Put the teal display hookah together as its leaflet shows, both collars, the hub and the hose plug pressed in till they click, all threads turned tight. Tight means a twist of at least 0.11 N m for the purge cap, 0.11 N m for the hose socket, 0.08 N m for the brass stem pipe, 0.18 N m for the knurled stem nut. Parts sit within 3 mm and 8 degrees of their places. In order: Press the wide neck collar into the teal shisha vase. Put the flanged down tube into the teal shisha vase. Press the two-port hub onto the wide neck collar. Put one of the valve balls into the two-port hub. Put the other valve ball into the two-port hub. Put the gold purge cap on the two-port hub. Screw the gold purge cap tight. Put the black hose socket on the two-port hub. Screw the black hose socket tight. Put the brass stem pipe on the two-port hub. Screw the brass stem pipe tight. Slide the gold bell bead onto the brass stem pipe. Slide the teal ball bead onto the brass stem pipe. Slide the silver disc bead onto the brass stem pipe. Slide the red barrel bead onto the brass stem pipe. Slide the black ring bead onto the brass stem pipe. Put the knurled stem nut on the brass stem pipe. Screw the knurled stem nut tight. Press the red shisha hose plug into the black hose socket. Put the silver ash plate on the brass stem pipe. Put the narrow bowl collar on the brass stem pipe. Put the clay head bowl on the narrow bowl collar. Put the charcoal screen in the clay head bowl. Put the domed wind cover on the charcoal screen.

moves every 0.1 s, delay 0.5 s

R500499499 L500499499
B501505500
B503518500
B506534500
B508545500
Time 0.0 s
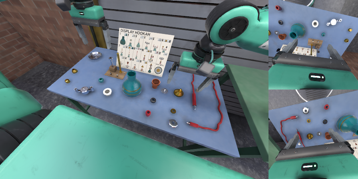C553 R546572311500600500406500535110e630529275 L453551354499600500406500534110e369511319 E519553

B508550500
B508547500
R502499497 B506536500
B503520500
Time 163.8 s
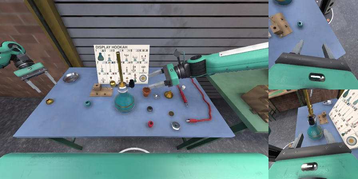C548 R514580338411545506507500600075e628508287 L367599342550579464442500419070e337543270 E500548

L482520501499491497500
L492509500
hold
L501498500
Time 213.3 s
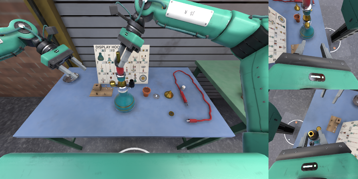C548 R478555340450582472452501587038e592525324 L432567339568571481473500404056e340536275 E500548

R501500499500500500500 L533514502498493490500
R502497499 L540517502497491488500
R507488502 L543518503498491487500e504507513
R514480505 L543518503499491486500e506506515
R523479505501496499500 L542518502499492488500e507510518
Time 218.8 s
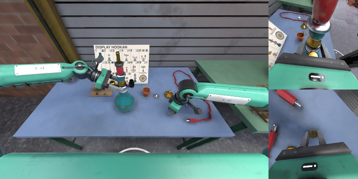C548 R554626319500600500428500430031e640560290 L479590340589545494493500400053e352543299 E500548

R480447505500497500500
R480447504500497500500
R480448504e478472516
R479448505500498500500e477468514
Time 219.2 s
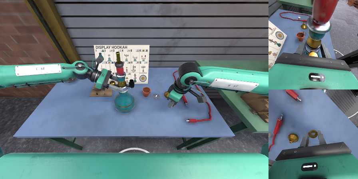C548 R546603322500600500430500428031e634549298 L479589340589545494493500400053e352544299 E500548

R479447505500497500500
R479448505500497500500
R477450505500497500500
R474451506500497500500e469471511
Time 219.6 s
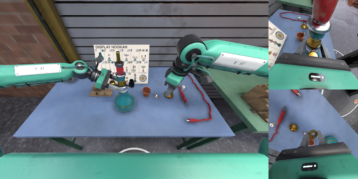C548 R537581324500600500433500425031e625537306 L479589340589545494493500400053e352544299 E500548

R469455508500497500500e465471511
R464459509e460474512
R458467511500497500500e455476513
R453474512500497501500e454470506
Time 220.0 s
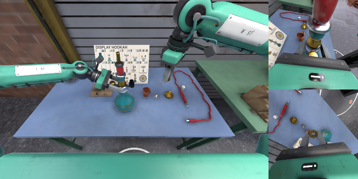C548 R528559327500600500436500423031e614525312 L479590340589545494493500400053e352544299 E500548

R450483513501497501500e452473505
R448491514501497501500e449485509
R447500515501497500500e448495512
R449506514500497500500e450500511
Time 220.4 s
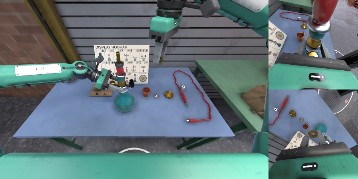C548 R514540331500600500439500421031e597513317 L479589340589545494493500400053e352544299 E500548

R460508510
R473507507501499501500
R488504504
R497501501
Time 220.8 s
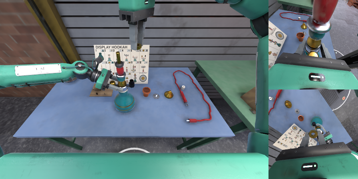C548 R492534338500600499443500418031e576505320 L479590340589545494493500400053e352544299 E500548

hold
hold
hold
hold
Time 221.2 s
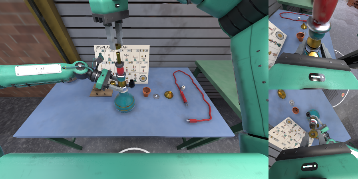C548 R477537342501600500445500416031e564506322 L479590340589545494493500400053e352544299 E500548

R502499499
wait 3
L500503500
L500505500
L500506500
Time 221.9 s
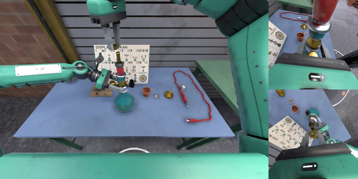C548 R477537342500600500445500416031e564506322 L479590340589545493493500400053e352544299 E500548

R501500500
hold
L500507500
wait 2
R506502496
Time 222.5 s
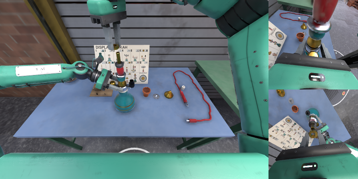C548 R477537342500600500445500416031e564506323 L479590340589544493493500400053e352545299 E500548

R510504494
R509506495
R504508498
R501511500
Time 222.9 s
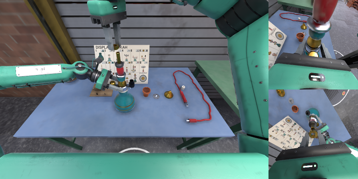C548 R477537342500600500445500416031e564506323 L479590340590544493493500400053e352545299 E500548

R500514500
R501519500
R501523500
R501520500e503507503
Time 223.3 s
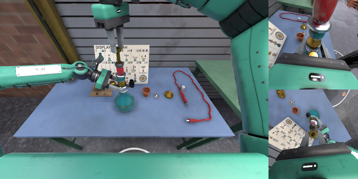C548 R480540341500600500445500416031e567508323 L479590340590544493493500400053e352545299 E500548

R501512500
R501504499
hold
hold
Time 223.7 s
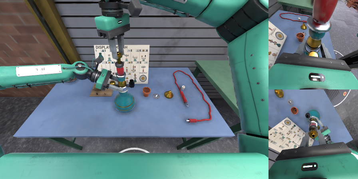C548 R479548341500600500445500416031e569512325 L479590340590544493493500400053e352545299 E500548

R501502500499504500500
R501502500499509500500
R501502500500513500500
R501502500500518500500
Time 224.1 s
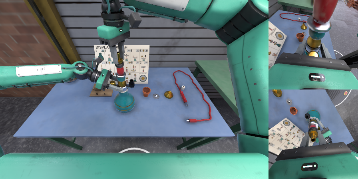C548 R479551341500600501445501416031e569512325 L479590340590544493493500400053e352545299 E500548

R501502500499527500500
R501502500499536500500
R501502500500545500500e501486492
R501502500500552500500
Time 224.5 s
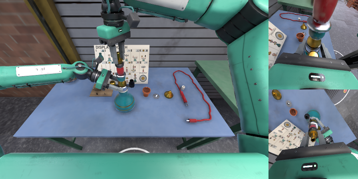C548 R479551341500600500436500423031e569511325 L479590340590544493493500400053e352545299 E500548

R501502500499556500500e500482489
R501502500499557500500
R501502500499557500500
R501502500500557500500e497481487
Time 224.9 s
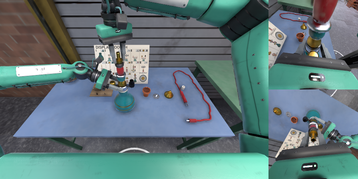C548 R479551341500600500407500463031e569507323 L479590340590544493493500400053e352545299 E500548

R501502500500557499500
R501502499500557499500
R501502500499557500500e494480484
R501502500499557500500
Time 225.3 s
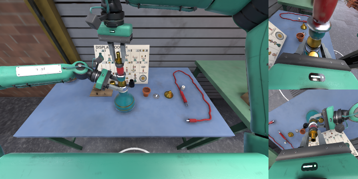C548 R479551341500600500409500542031e569499318 L479590340590544493493500400053e352545299 E500548

R501502500499558499500
R501502499499557499500e488479481
R501502499499557499500
R501502499500557499500
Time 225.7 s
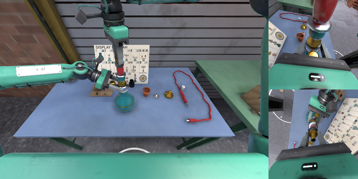C548 R479551341500600500470500595031e567490311 L479590340590544493493500400053e352545299 E500548

R501502500500557499500e484482479
R500502500500557500500
R500502500500557500500e480482476
R501502500499557499500e485488483
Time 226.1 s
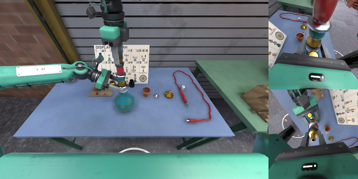C548 R480551341500600500551500586031e563482303 L479590340590544493493500400053e352545299 E500548

R501502500499557499500e491495493
R501501500499557499500e497500499
R501501500500557500500e500502502 L500508500
R501501500500557500500e498500500
